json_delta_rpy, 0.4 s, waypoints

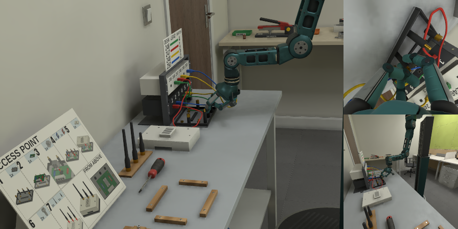R 438 268 836, 60 30 -75, 67 33 67, 22, tips 0 30 105, 12 7 149, -13 7 150. Base. Camera -857 1804 1556, 66 -67 -34, -73 -68 -8

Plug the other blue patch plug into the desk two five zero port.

{"arm": {"position": {"x": -9.7, "y": -4.7, "z": 0.4}, "grip": 0.05, "thumb": {"thumb_x": 0.0, "thumb_y": -0.1, "thumb_z": 0.1}, "index": {"index_x": -16.4, "index_y": -9.7, "index_z": -11.4}, "middle": {"middle_x": 17.7, "middle_y": -9.8, "middle_z": -11.4}}, "base": {"forward": 0.3, "left": 0.0, "turn_left": 0.0}}
